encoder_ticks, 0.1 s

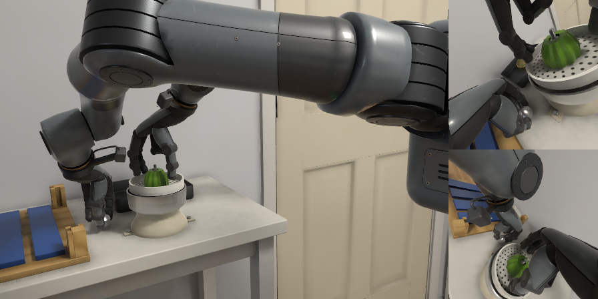R joints 104 -6 -78 38 -106 62 -132, 558 308 121, 0 -1 -100, 92 38 0, 66, tips 17 6 124, 27 88 125, 6 89 124, -13 40 66. L joints 81 87 -99 90 122 -32 -27, 618 405 26, -1 -1 -100, -86 51 0, 20, tips 16 -30 123, 25 -67 124, 6 -66 124, -14 -62 121. Torso joints 615. Base. Camera -193 646 344, 81 -54 -22, -57 -82 -4
3233,1982,1158,2476,845,2753,544,66,17,6,124,27,88,125,6,89,124,-13,40,66,2965,3033,923,3076,3437,1681,1737,20,16,-30,123,25,-67,124,6,-66,124,-14,-62,121,615,0,0,2048

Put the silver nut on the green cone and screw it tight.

3292,2010,1118,2491,930,2765,548,75,17,2,124,28,93,125,6,92,124,-13,40,67,3029,3062,861,3137,3323,1711,1925,5,18,-45,118,24,-56,121,6,-62,122,-14,-62,121,616,0,0,2048
